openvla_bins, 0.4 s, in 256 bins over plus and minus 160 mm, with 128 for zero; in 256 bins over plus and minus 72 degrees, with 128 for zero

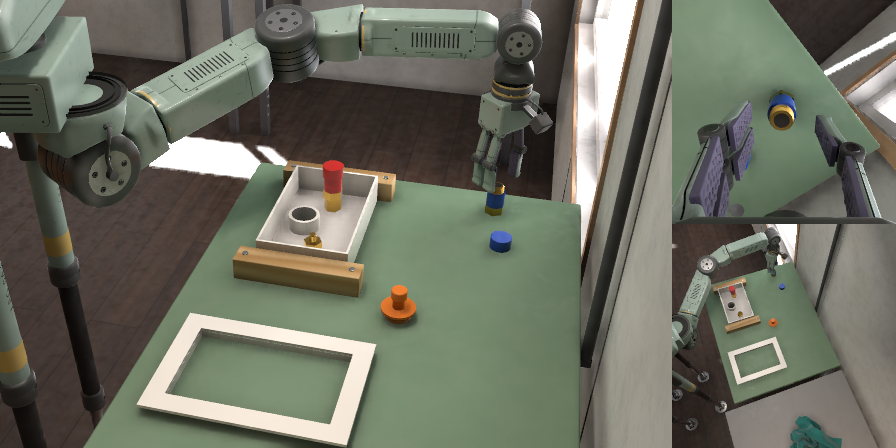R 280 -88 1458, -1 83 56, 82 -31 48, 58. Base. Camera 827, 1 -83 -57

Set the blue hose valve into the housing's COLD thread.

127 146 140 128 128 128 92 128 128 128
